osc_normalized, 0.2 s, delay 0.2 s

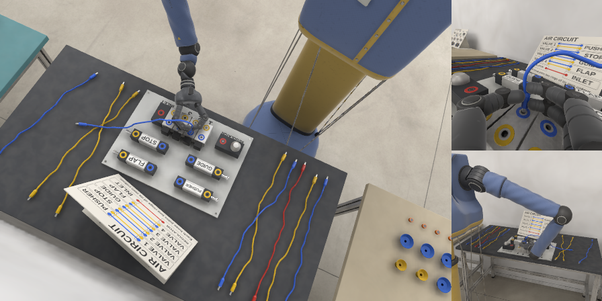R 591 -322 88, 76 64 -13, 65 -75 9, 2, tips 0 -14 158, 15 7 162, -15 12 160. Base. Camera 972 -28 1251, -32 -11 -94, -57 82 10

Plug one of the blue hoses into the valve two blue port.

[0.002, -0.001, -0.041, 0.000, 0.000, 0.000, 1.00, 0.000, 0.000, 0.000, 0.000, 0.000, 0.000, 0.000, 0.000, 0.000, 0.000, 0.000, 0.000]
